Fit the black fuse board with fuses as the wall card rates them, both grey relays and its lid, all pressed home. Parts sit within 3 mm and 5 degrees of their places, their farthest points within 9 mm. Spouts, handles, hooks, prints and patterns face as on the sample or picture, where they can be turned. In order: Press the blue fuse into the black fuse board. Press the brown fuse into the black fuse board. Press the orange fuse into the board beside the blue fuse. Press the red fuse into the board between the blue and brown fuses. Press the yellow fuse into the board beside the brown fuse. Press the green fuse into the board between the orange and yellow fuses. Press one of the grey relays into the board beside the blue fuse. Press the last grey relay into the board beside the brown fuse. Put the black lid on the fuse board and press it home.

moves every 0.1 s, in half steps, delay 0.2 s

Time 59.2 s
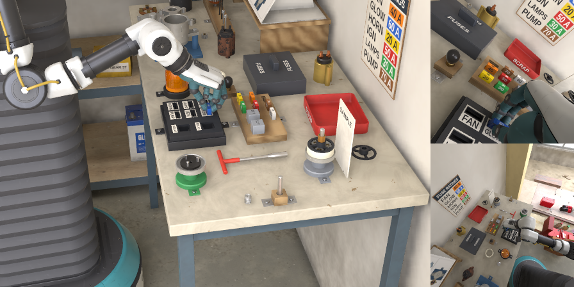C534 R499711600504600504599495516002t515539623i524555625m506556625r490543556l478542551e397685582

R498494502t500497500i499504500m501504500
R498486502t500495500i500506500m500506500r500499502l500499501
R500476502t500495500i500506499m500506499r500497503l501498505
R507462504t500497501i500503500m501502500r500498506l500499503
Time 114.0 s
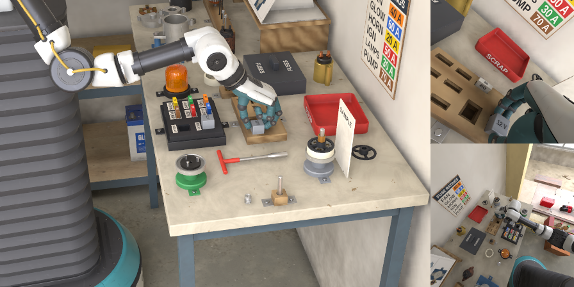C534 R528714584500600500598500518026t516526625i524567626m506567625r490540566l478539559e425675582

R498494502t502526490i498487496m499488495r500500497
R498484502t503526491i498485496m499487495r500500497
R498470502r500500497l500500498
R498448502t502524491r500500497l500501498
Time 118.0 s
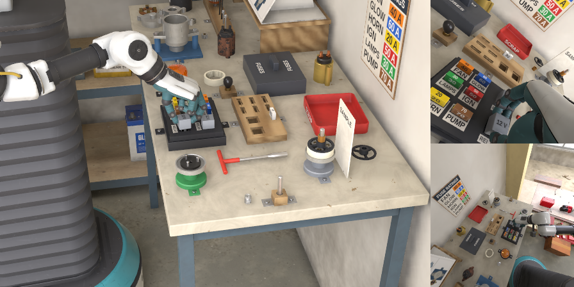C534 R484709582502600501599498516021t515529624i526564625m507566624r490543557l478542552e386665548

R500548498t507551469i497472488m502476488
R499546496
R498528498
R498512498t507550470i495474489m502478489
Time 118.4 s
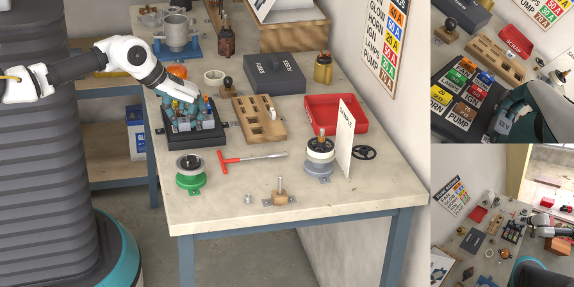C534 R485711583503600500599497517021t515528624i524564625m503564623r490543556l478542551e385668551

R498500500t507549471
R498492500t507549472i493475490m503479490
R503490495t509545476i494494497m507479491
R503490497t508541479i494495498m505479491
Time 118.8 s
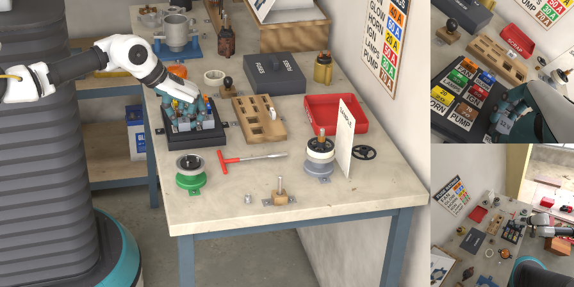C534 R484711583501600501599499517013t512530623i527550621m498566624r490543556l478542551e385668550

Rt506535483i493495497m500479491
Rt506529487i495494497m500480492
Rt507525490i496495498m500481493
Rt506519494i498497499m501486495
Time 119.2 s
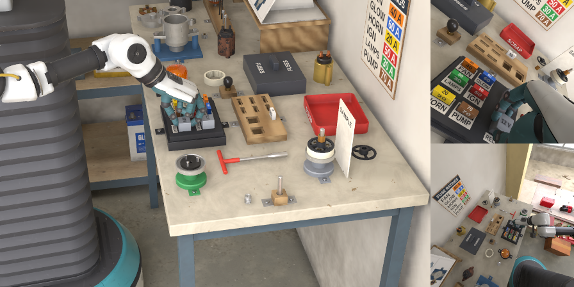C534 R483710583501600501599499517014t511533623i525555623m505569626r490543556l478542551e385666549

R508494494t502507499i499499500m500495499
R508496492t500499500i501501500m500501500
Rt500498499i501504500m500503500
Rt501496499i501506500m500505500
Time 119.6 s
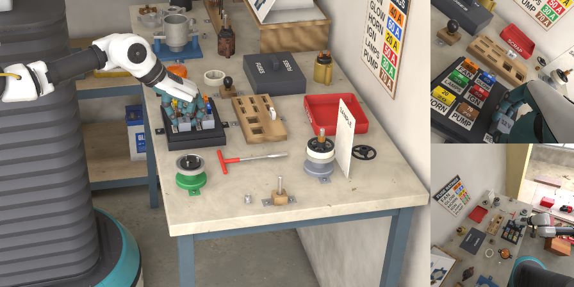C534 R484710583501600502599499517016t511531624i525555623m505570626r490543556l478542551e385666549

R508498493t502490500i501515502m501509499r500500503l501498502
R508496493t503491501i499519503m501510499r500499504l500499502
R510486494t503495501i498521503m501510499r500498507l501498506
R509472496i497518502m501510500r500499504l500499503
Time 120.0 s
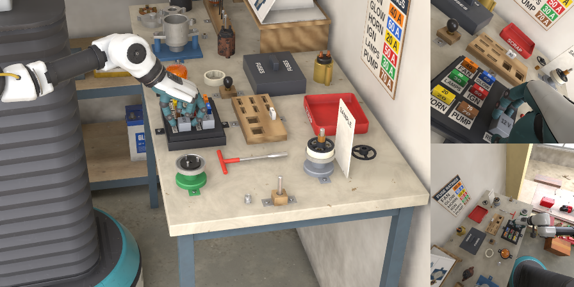C534 R483710583501600501599499517028t512524623i527561623m505573625r490543557l478541552e385666549

R511450496i496515501m501509500r499501503l501498503
R507436506t501504500i498499500m501496501r500499504l501499504
R515440524i500489500m500489501
R529458543
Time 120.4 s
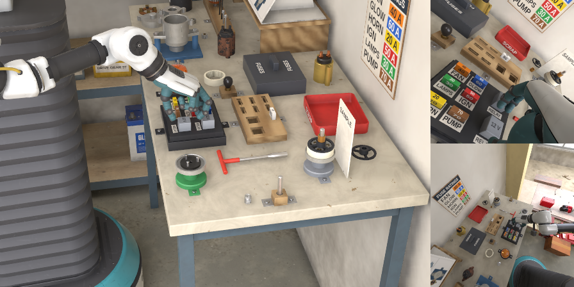C534 R485704582501600501599498516046t514521624i523582625m507583624r490542563l478539556e387661544

R542478561t500504500i500499500m499499500
R551490567t502522494i499492498m499492497r500500498l500501498
R556498570t500504499i500496499m500496499r500500499l500501500
R564498580t502516495i499487498m500487497r500501498l500501498
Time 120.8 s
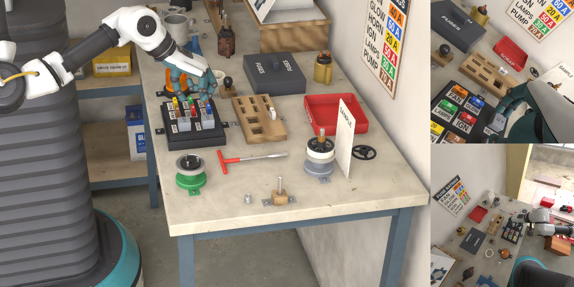C534 R491697590501600501599498516032t515527624i523573625m506574625r490540566l479539560e394670554

R572498590t499487503i501502501m501500502r500500501l500500501
R575498597498498500500
R575498597m500505502
R573496596
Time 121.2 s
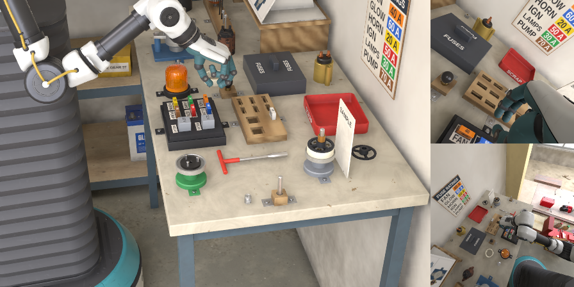C534 R504697606501600501599499516016t516534622i523565624m506566624r490540565l479539559e408684588

R571496594500500500500
R573496594
R573496594500500500500
R573496594
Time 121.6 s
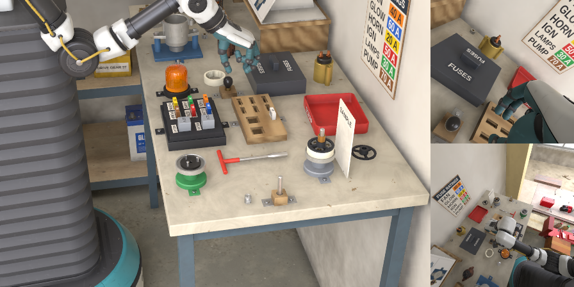C534 R519697625500600500599500517029t515525624i524569625m506569625r490540566l479539559e421681614

R570496591
R565496584
R555498574
R544504559500500498500
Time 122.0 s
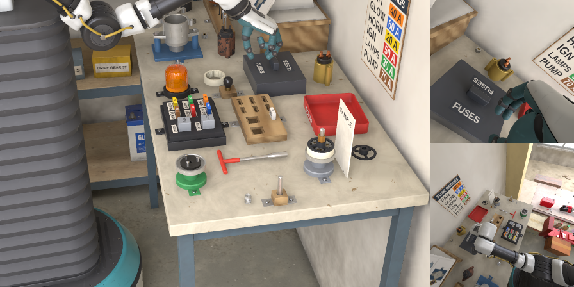C534 R534697643499600500598501517029t515525624i524569625m506569625r490540566l479539559e433671629

R531508544
R519512525
R508510512
R502506502
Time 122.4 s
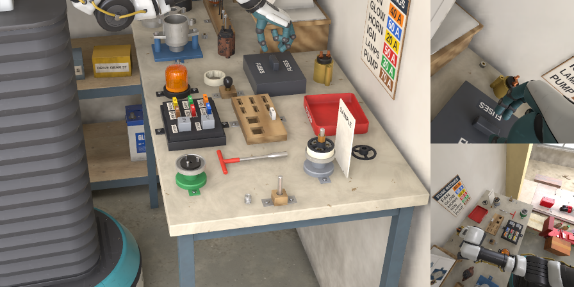C534 R542699654500600500598500518029t515525624i524569625m506569625r490540566l479539559e441661635

hold
hold
hold
hold
hold
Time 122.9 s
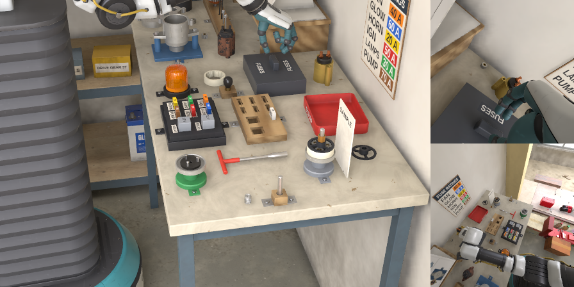C534 R543700655500600500598500518029t515525624i524569625m506569625r490540566l479539559e442660636

R494496501
hold
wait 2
R498506500
R498518498500502500500
